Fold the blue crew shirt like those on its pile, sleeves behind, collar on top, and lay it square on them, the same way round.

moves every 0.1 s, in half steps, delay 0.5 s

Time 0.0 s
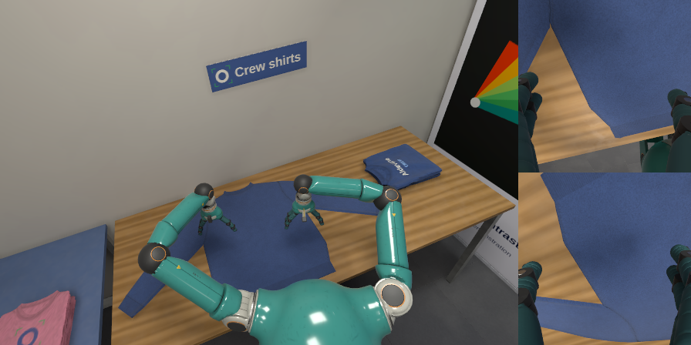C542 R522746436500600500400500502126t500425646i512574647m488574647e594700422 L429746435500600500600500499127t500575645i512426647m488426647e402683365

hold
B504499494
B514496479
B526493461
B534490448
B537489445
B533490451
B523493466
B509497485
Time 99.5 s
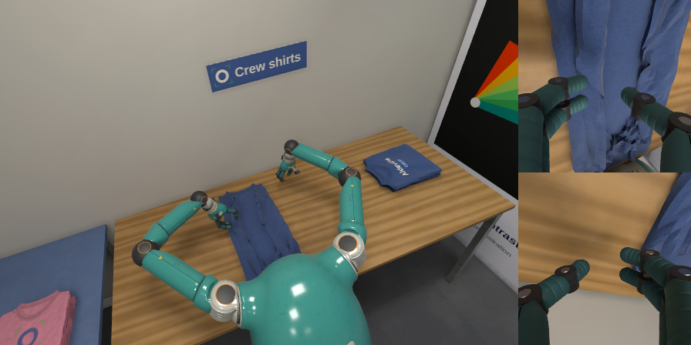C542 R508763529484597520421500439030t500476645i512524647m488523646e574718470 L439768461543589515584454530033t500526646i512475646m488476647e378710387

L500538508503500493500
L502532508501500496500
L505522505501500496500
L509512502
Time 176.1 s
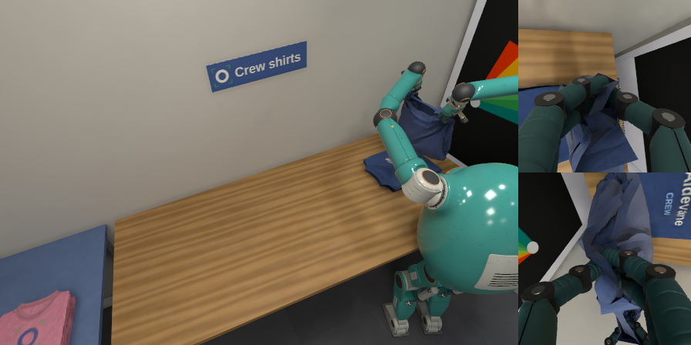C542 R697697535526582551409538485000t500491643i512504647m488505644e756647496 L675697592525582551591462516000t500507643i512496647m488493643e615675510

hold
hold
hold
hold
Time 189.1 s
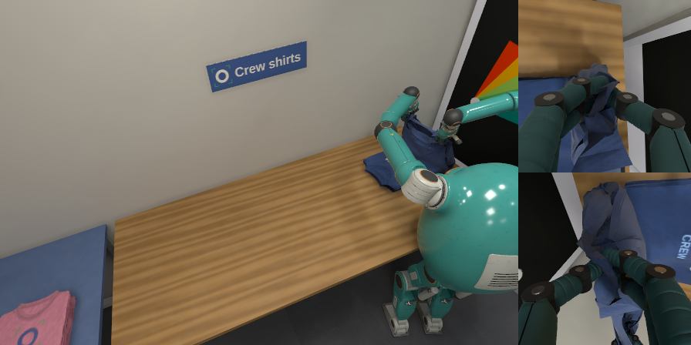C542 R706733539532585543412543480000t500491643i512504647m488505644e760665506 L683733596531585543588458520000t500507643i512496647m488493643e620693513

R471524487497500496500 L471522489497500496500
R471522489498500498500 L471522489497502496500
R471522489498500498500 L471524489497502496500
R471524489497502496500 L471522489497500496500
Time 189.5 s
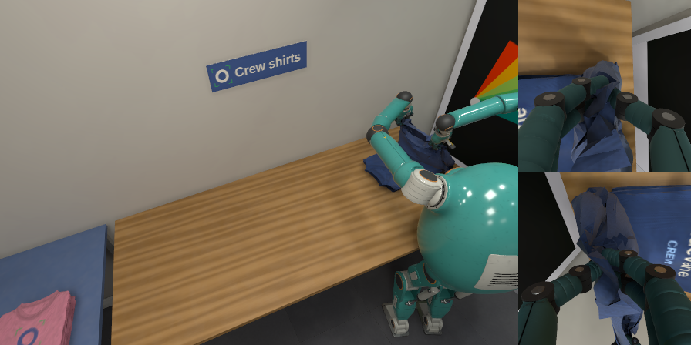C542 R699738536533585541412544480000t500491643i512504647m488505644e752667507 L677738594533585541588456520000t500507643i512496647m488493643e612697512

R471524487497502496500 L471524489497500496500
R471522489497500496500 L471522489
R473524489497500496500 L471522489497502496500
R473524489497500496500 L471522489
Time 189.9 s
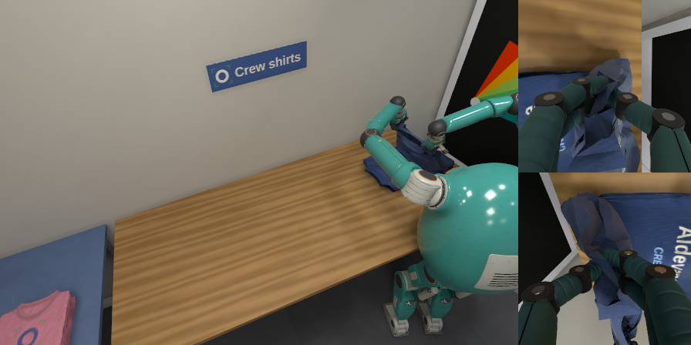C542 R693743534535585540413545479000t500491643i512504647m488505644e745670509 L670743591535585539587455521000t500507643i512496647m488493643e605700510

R471522489 L471524489497500496500
R473520489498500498500 L474522491497500496500
R478518490498500498500 L478518492
R484514493498500498500 L483514495498500498500
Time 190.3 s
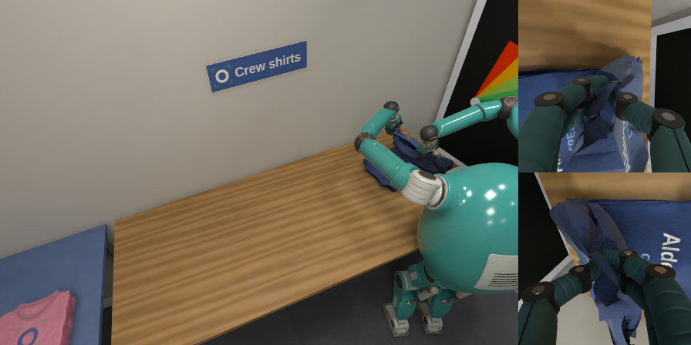C542 R687748532537585538414547479000t500491643i512504647m488505644e737674510 L664748589537585538586453521000t500507643i512496647m488493643e598703508

R489510494 L489510496
L493504497
hold
R500500500
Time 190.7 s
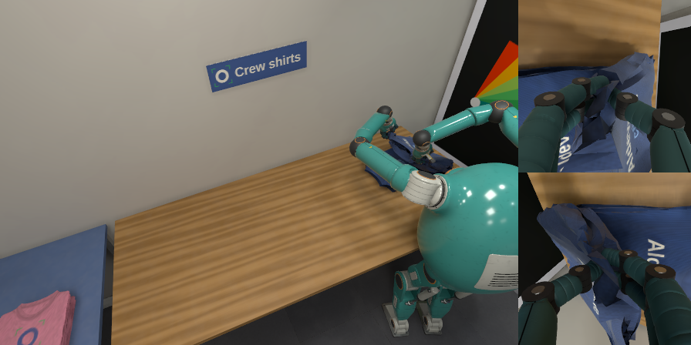C542 R681753529539585536415548478000t500491643i512504647m488505644e729678510 L659753587539585536585452522000t500507643i512496647m488493643e593706506

hold
hold
hold
R500498500500500498500
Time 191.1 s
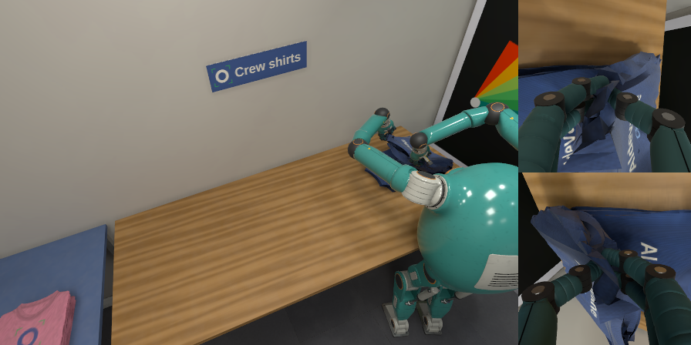C542 R679754528540585535415549478000t500491643i512504647m488505644e726680510 L657754586540585535584451522000t500507643i512496647m488493643e590708504

hold
R498500498
Re498494498
hold
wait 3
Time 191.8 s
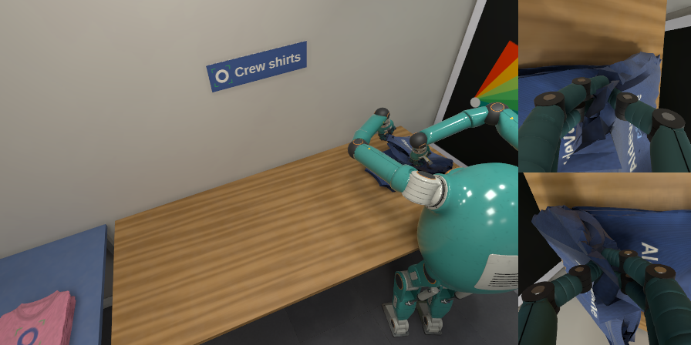C542 R680754529540585535416549478000t500491643i512504647m488505644e726680510 L657754586540585535584451522000t500507643i512496647m488493643e590708504

hold
R500500500
hold
hold
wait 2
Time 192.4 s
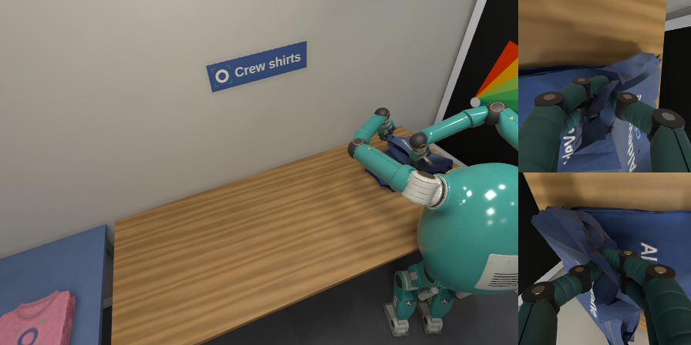C542 R679754528540585535416549478000t500491643i512504647m488505644e726679509 L657754586540585535584451522000t500507643i512496647m488493643e590708504

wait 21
R496502499 L496504499
R491506496 L491506498500500498500
R486510493498502498500 L487510494
R482514491497502496500 L482514493497502496500
R478518490 L480518492
R476520491497500496500 L476520491497502496500
R476520491497500496500 L476520491497502496500
R475520489497502496500 L476522491497500496500
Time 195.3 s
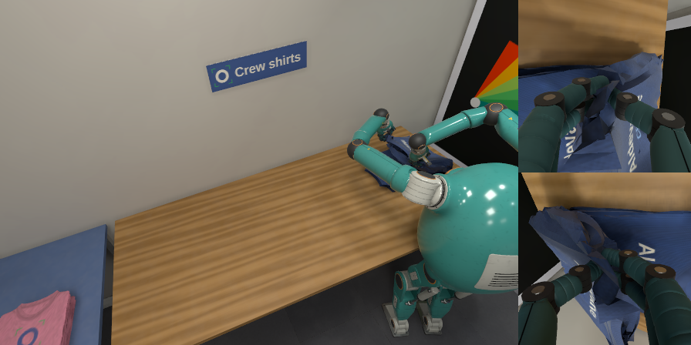C542 R678755528540585535416549478000t500491643i512504647m488505644e725679509 L656755585540585535584451522000t500507643i512496647m488493643e590708504

R477522488497502496500 L478522490497500496500
R478522490497502496500 L478522490497502496500
R476522491497500496500 L476522492497502496500
R476522491497500496500 L476522492497500496500
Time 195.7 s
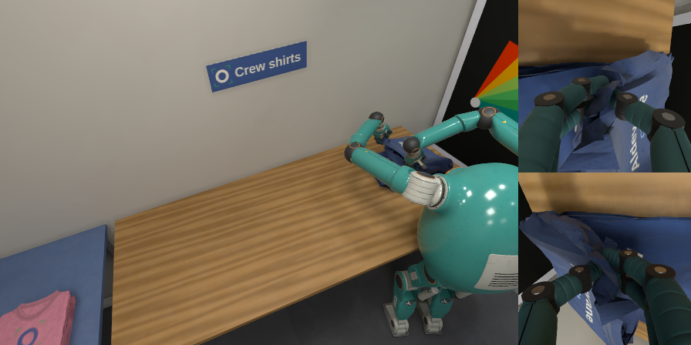C542 R673760526543584533417551477000t500491643i512504647m488505644e717684508 L651760583543584533583449522000t500507643i512496647m488493643e585711501

R476522491 L478524490497500496500
R476524491498502498500 L478524492497502496500
R478524490497502496500 L476524492497502495500
R478524490497500495500 L476522492497500495500
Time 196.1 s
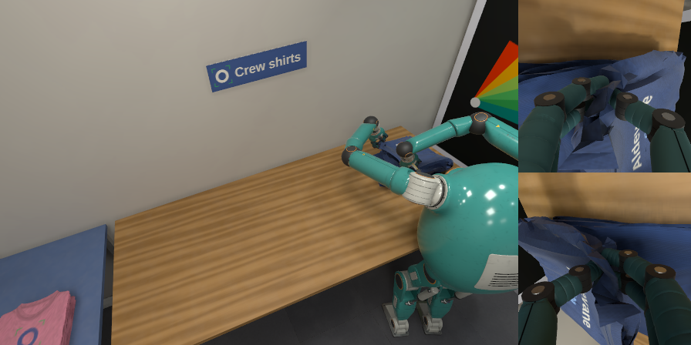C542 R669764524546584531418553477000t500491643i512504647m488505644e712688506 L647764581545584531582448522000t500507643i512496647m488493643e583713499

R476524491496500493500 L478524492497500495500
R478526490496500493500 L478524492496500493500
R480526492497500495500 L478528492496500493500
R480526494499500494500 L480526494499502494500
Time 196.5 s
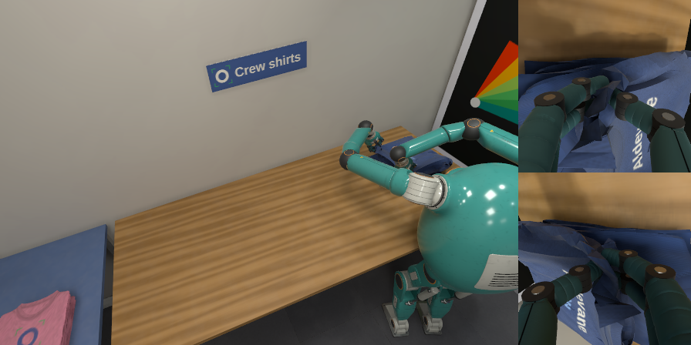C542 R664769522548583528419554477000t500491643i512504647m488505644e706693504 L642769580548583529581446523000t500507643i512496647m488493643e580716497

R483526495499500494500 L485524495499502494500
R487524494499500494500 L489522496499500494500
R491520494499500496500 L491520498499500496500
R491520494 L493516497500500498500
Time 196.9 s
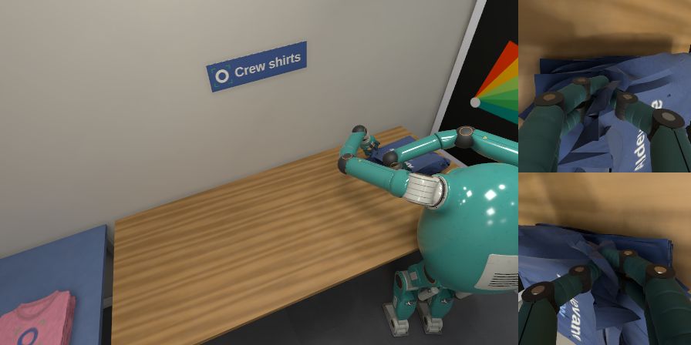C542 R659775520552581526422558476000t500491643i512504647m488504644e697700498 L637775578552581527578442525000t500507643i512496647m488493643e578720493

L493514497498500498500
hold
hold
hold
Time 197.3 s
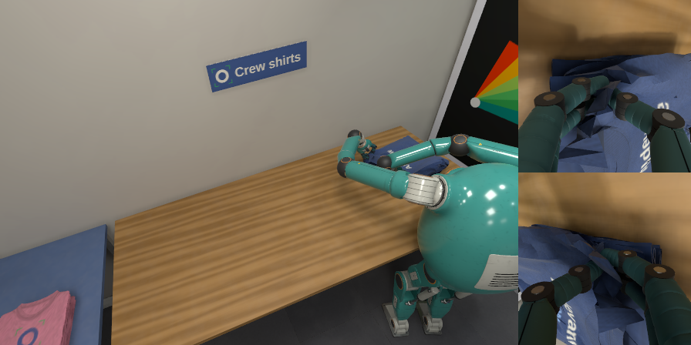C542 R656778519556579526425562476000t500490643i512503647m488505644e692704494 L635779577555579526575439524000t500507643i512496647m488493643e577723492

hold
hold
hold
hold
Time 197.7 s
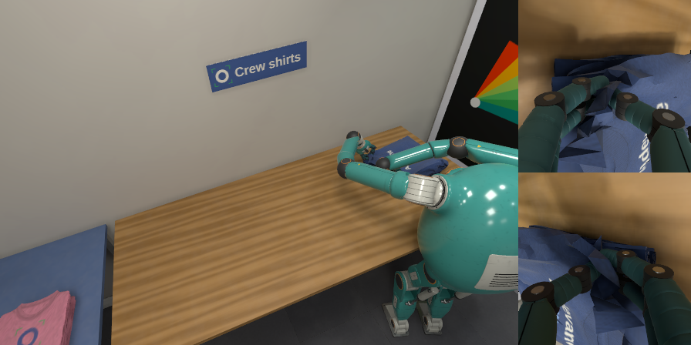C542 R656780519557578525425562476000t500490643i512502646m488502643e691706492 L634780577557578526575438525000t500507643i512496647m488494643e577724492

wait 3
R498504500499500504500 L496504499499500504500
R496500499498500509500 L494500499498500509500
R494500499496498511500e515484513 L494500499496500513500
R494502499494498513500 L493500497494498513500
R496504499493500516500 L493502497494498513500
R495506497494500513500 L493504497494500513500
R496506499496500509500 L496504499496500509500
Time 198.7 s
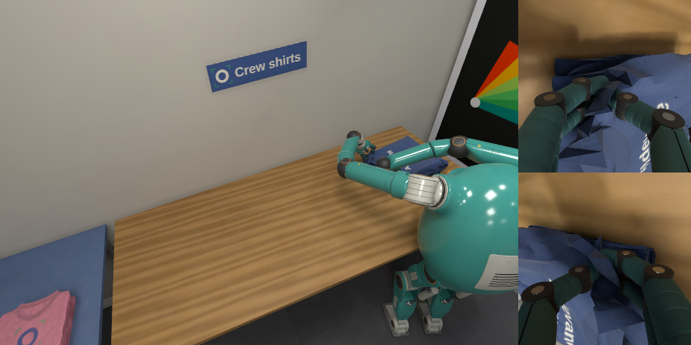C542 R655779519555579525424561475000t500491643i512502646m488502643e691706493 L634780576555579525576439525000t500507643i512496647m488493643e577724492

hold
hold
hold
L496504501
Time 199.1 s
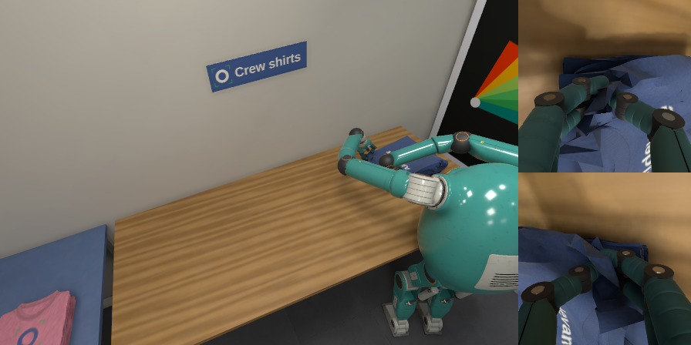C542 R654779518548585523419553473000t500491643i512502646m488502643e695703496 L633779576548585523580447527000t500507643i512496647m488493643e578721493

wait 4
R498506498499500504500i500477486m500484491 L496504501498500502500t500474484
Rt500517490i500487491m500492495 L496504499497500505500t500483490i500516490m500508496
R496506499497498507500t500500499i500506498m500508501 L494502499497500507500t500501498i500496497m500495501
R493504497497498507500t500487502i500518500m500519503 L494502499497500507500t500515502i500483500m500485503
R493502497495500507500t500484503i500521501m500521503 L494500499495500507500t500518503i500481500m500484503
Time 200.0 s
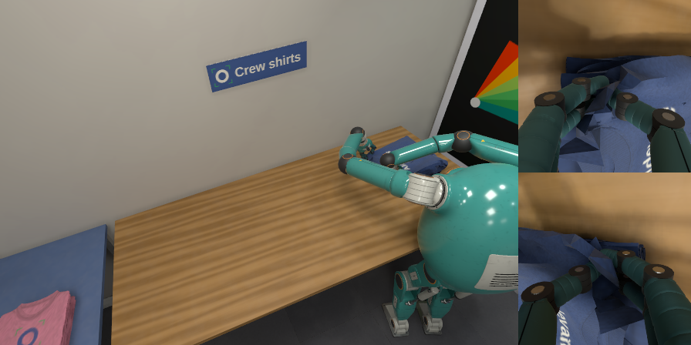C542 R654779518546586522418551472000t500491643i512502646m488502643e696703497 L633779576546586522582449528000t500507643i512496647m488493643e578720494

R494500499493500507500t500484503i500522502m500520503 L493498497493500507500t500518503i500481501m500483503
R494502499494500509500t500489502i500520503m500518503 L493500497493500507500t500509501i500486501m500486503
R493504497496500511500t500493501i500517502m500516502 L494502499496500509500t500502501i500489501m500488503
R493504497496500511500i500515503 L493504497496500511500t500499500i500495501m500494502
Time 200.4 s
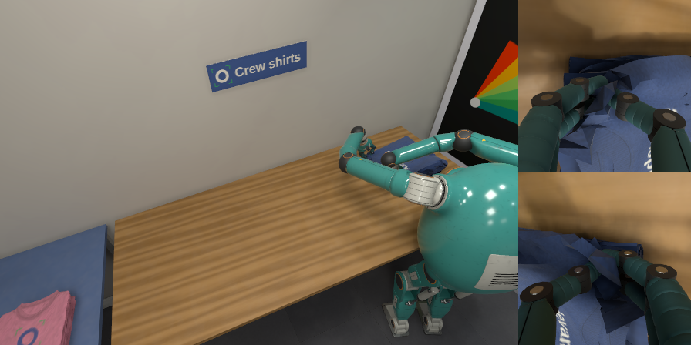C542 R654779518544587521417548471000t500490642i512504645m488505644e697702498 L632780576543588521583452528000t500508642i512494646m488491644e579719495

R493504497494500513500t500504499i500503501m500502501 L493504497494498513500t500492498i500505500m500503500
R494504499491500516500t500515496i500486498m500493500 L493504497493498514500t500486495i500511498m500509498
R496504501491500516500t500527490i500475493m500481495 L493504497491500516500t500483494i500514497m500512497
R494502499491498516500t500531485i500472490m500476491 L495502497491500516500t500490497i500510498m500509498
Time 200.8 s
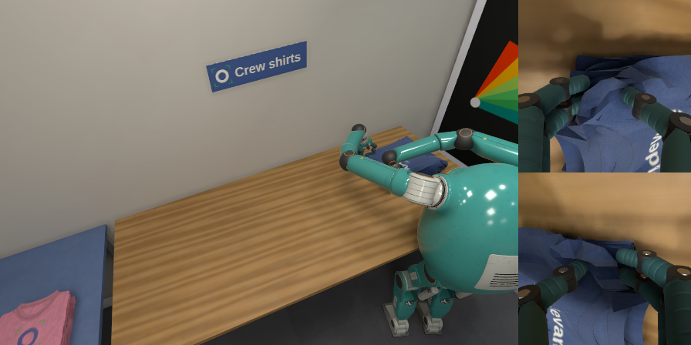C542 R652778518539590518415543470030t500473646i512520645m488520645e699702500 L630779575539591518585458530033t500527645i512476646m488478646e580717496

R491502498491498516500t500492503i500505502m500506502 L493500497491500518500t500497500i500504500m500504500
R491502496491500514500t500479508m500515505 L489502496491500516500t500502502i500500501m500500501
R489502496493500514500t500472510m500519506 L487504496492500512500t500503502
R487502496494500511500t500486504m500508502e509500504 L487504496494500509500t500502502i500498501m500498501
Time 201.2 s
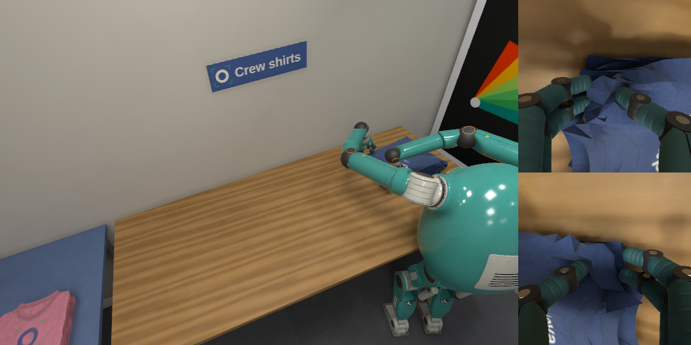C542 R650779517529595513411532468025t500479644i512522646m488520645e704701502 L628779575530595514589467533019t500517643i512481645m488482645e582715498

R487504496496500509500t500492502 L485504495494500509500t500512503i500490502m500490502
R487506494496500509500t500496501m500499500 L484506493496500509500t500512502m500490502
R487508494496500509500t500499500 L485506495496500509500t500511501m500491501
R485508495495500507500t500503500 L487506494498500509500t500508501
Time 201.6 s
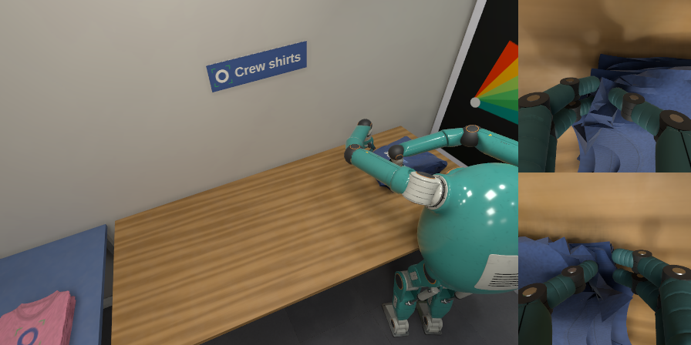C542 R648779516518598508408520466021t500480644i512518645m488519646e709702505 L627779574518598508592480534009t500513643i512487644m488488645e586712501

R482508493497500507500t500506499 L487506494497500507500m500498500
R482506491t500509499 L485504495t500502500
R482502493t500511499 L485500495t500498500
R484494493t500512499 L484492493t500495499
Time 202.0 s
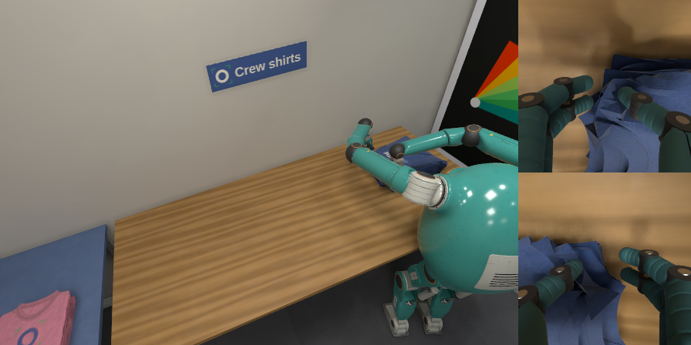C542 R645779515512599505407513465038t500468647i512523646m488524647e710702506 L623779573512599504593487535028t500524646i512479646m488480646e588711502

R487484494t500511498 L485484495t500493499
R491472496500500500500t500504499 L489470498502500500500t500492499
R495462497500500498500t500499500 L496460499501500496500t500493499
R498452500501500494500 L500452498501500494500t500493499
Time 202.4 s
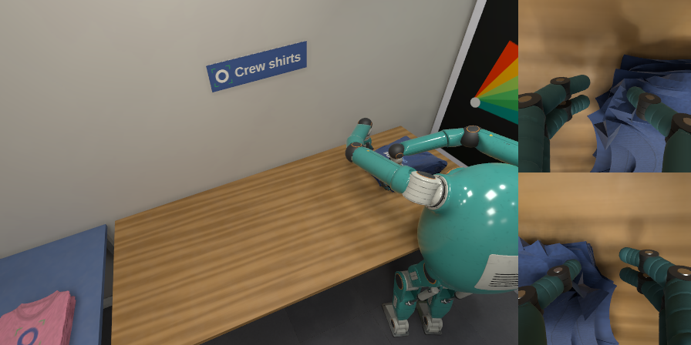C542 R642779514509599504407510465037t500469647i512523646m488523647e709703505 L620779572509600503593491535039t500533646i512477646m488477646e587710502

R502444502502500491500 L502444500502500491500t500498500
R506440501504500489500e488456492 L507440503504500489500
R511442504506500487500 L511440504504500489500t500502500
R511450506504500489500 L513450504504500489500
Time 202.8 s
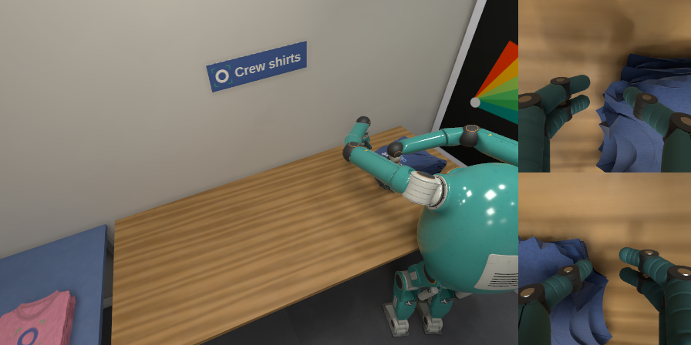C542 R640775513509600504407510465027t500479645i512523646m488523647e708702505 L618774571509600504593490535033t500527646i512477646m488477646e584709501

R511460504502500491500 L511462504502500489500t500501500
R507478503 L507478503
hold
hold
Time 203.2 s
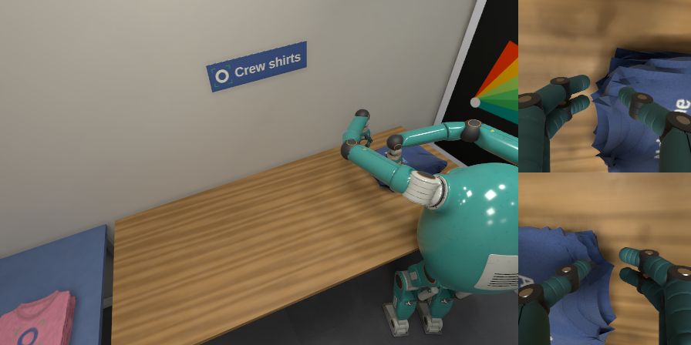C542 R641762513516599506408517466029t500477646i512523646m488523647e706694504 L619762571516599506592483535029t500523645i512477646m488477646e581704499

L500502500502500500500
R500500500
hold
hold
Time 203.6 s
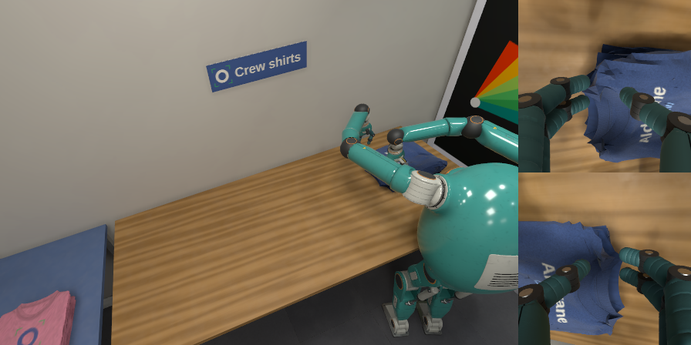C542 R643755514521598508409522466029t500476646i512523646m488523647e704689502 L621755572521597507591478535030t500524645i512477646m488477646e580701499

hold
hold
L502502500
hold
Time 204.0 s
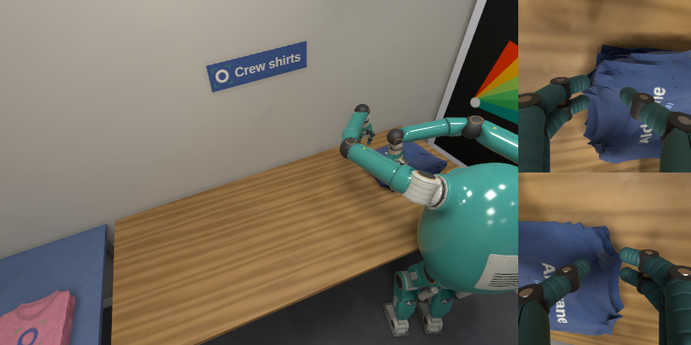C542 R643755514521598508409522466029t500476646i512523646m488523647e704689502 L621755572521597508591477534030t500524645i512477646m488477646e580701498

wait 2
R507500505t500492500i500508500m500508500 L509500502t500509500i500491500m500491500
R516500511t500483500i500517500m500516500 L519500502500500502500t500517500i500482500m500483500
R526498519502500502500t500478500i500522500m500522500 L531498502t500522500i500478500m500478500
R535498524 L542498504503500504500t500516500
R542498528503500504500 L550498504
R547498532503500504500 L556498505503500504500
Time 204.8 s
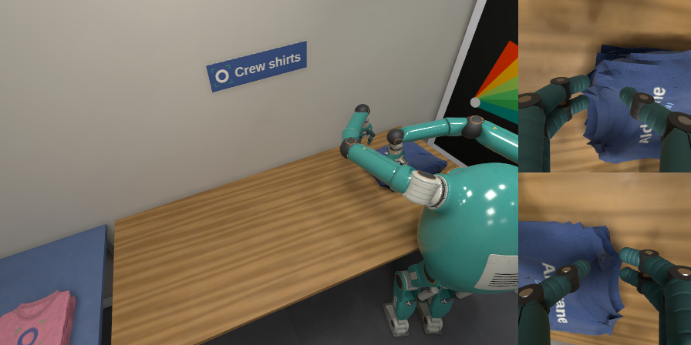C542 R643755514521598508409522466029t500476646i512523646m488523647e704689502 L621755572521597508591477534030t500524645i512477646m488477646e580701498

R549498531503500504500e553488520 L560498506503500504500
R547498532503500504500 L560500506503500504500
R547498532503500504500 L558500507503500504500
R549498531503500504500 L558498507503500504500
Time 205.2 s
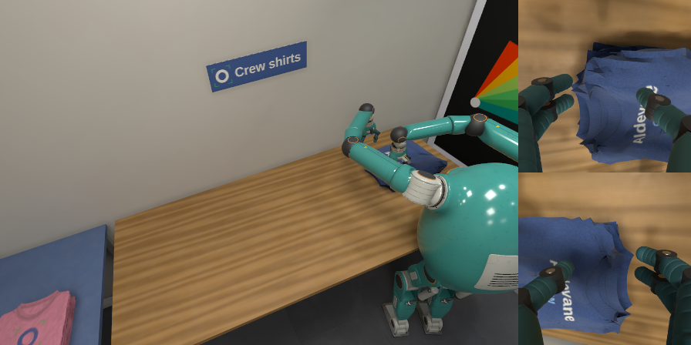C542 R648755518520598509408522466068t500457646i512542647m488542647e710688505 L627755573520598509591478534070t500544646i512458647m488458647e583701500

R551500531503500504500 L558500507503500504500
R551500529503500504500 L557500509503500504500
R549500529503500504500 L557500509503500504500
R549502529503500504500 L556500507505500505500
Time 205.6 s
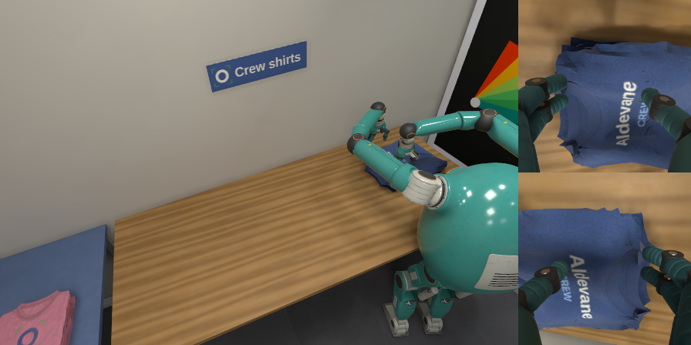C542 R658754524517598511408520466075t500454646i512545647m488546647e722686510 L640755574517598511592480534076t500547646i512454647m488454646e590701505

R549504529503500505500 L557504509505500505500
R550506527503500505500e555496499 L557508509503498505500
R550510527503500505500 L557510511503498505500
R550512527503498505500 L557512511503500505500
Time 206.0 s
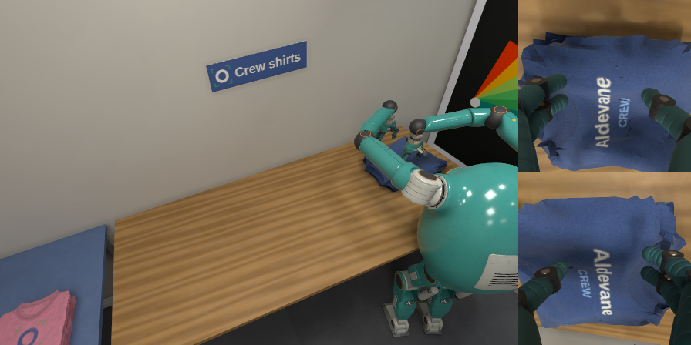C542 R669754531514598513407518467075t500454646i512545647m488546647e734686512 L652754576514598513593482533076t500547646i512454647m488454646e599700509

R548518527503498505500 L557518509503500505500
R548518527503500505500 L555518510505500505500
R543516524503500505500 L549518511505500505500
R538516519503500504500 L543516510503500505500
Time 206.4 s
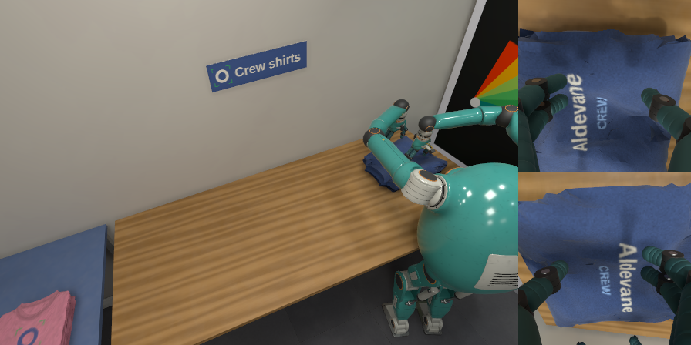C542 R679755537511598515407515467075t500454646i512545647m488546647e745686513 L665755577511598515593485533076t500547646i512454647m488454646e610700512

R529512515502500502500 L532512508
R520510508502500502500 L521510504
R509504504 L511504502
R502500502
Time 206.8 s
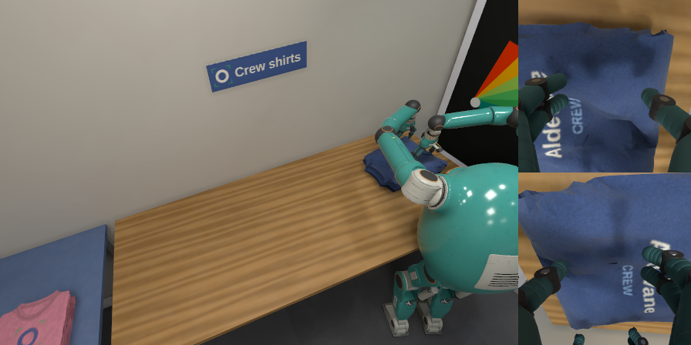C542 R690758543506598518406512467075t500454646i512545647m488546647e757688512 L677758580507598518594488533076t500547646i512454647m488454646e623700513

L500500500
hold
hold
R504502497 L496500503502498502500
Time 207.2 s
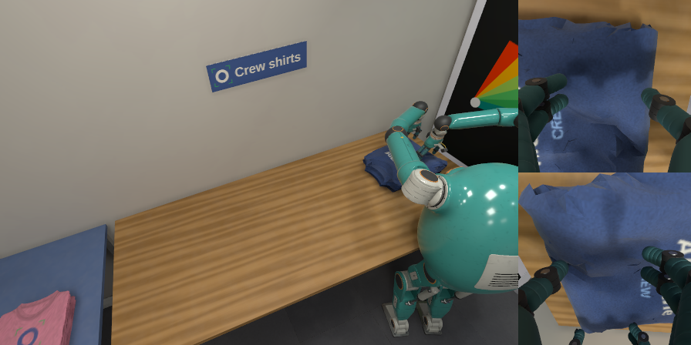C542 R697761546504598520406511467075t500454646i512545647m488546647e764690511 L684761582504598519594490533076t500547646i512454647m488454646e634701513

R507502495498500500500 L495502507
R511506492496500503500 L493504514503500504500
R512508489496500503500 L493506516503500505500
R512510487496500503500 L491508516505500505500
R510512488495498503500 L493512516505500505500
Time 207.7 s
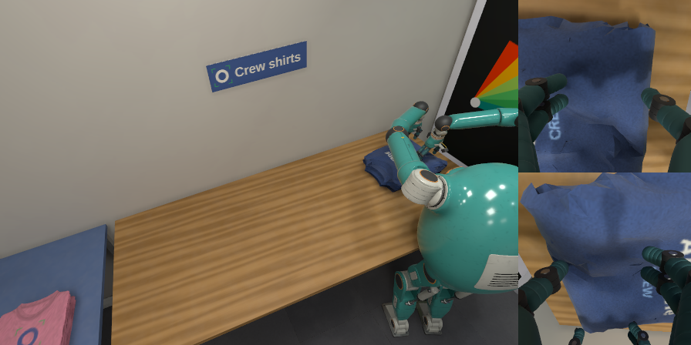C542 R697761546504598520406511467075t500454646i512545647m488546647e764690511 L684761582504598519594489533076t500547646i512454647m488454646e634701513

R506516491 L493516514505500505500
R505518493 L496518511505500505500
R503522495498500502500 L497520507503498505500
R501524496 L499524504
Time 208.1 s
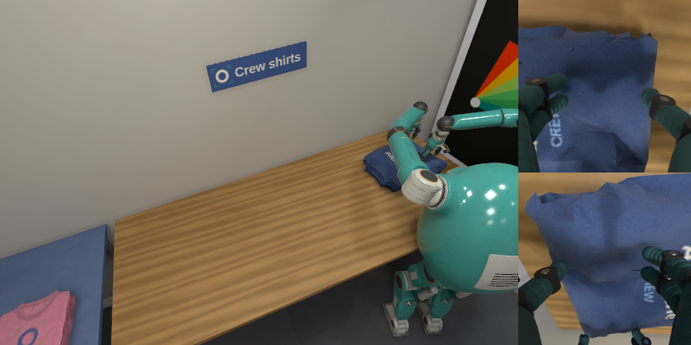C542 R699762545503598518406509467075t500454646i512545647m488546647e767690510 L683762584501598521594491534076t500547646i512454647m488454646e636702513

R502524498 L500526502
R500522498e498506502 L500526502
R500520500t500499500e498504502 L500524500
R500518500 L500520500502500502500
